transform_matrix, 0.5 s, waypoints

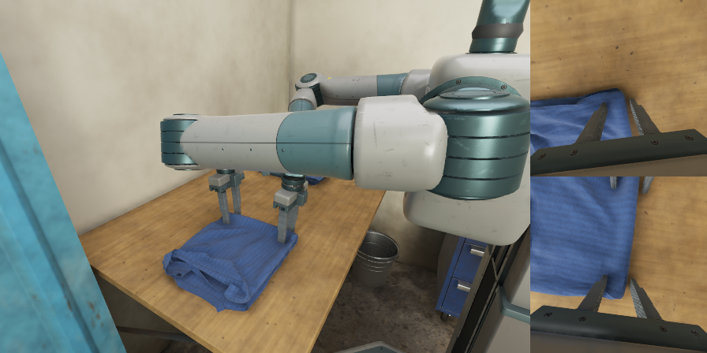R 431 -18 24, 8 0 -100, 0 -100 0, 53. L 639 -12 24, -8 0 -100, 1 -100 -1, 52. Base. Camera 112 624 538, 48 -78 -41, -85 -52 -1
right matrix: 0.997 -0.002 0.083 0.431 -0.003 -1.000 0.002 -0.018 0.083 -0.002 -0.997 0.024; gripper: 0.053
left matrix: 0.997 0.006 -0.082 0.639 0.006 -1.000 0.005 -0.012 -0.082 -0.005 -0.997 0.024; gripper: 0.052
base: 0.000 0.000 0.000

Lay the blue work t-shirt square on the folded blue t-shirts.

right matrix: 0.997 -0.003 0.081 0.432 -0.003 -1.000 0.003 -0.010 0.081 -0.003 -0.997 0.023; gripper: 0.038
left matrix: 0.996 0.006 -0.084 0.639 0.006 -1.000 0.001 -0.004 -0.084 -0.002 -0.996 0.023; gripper: 0.039
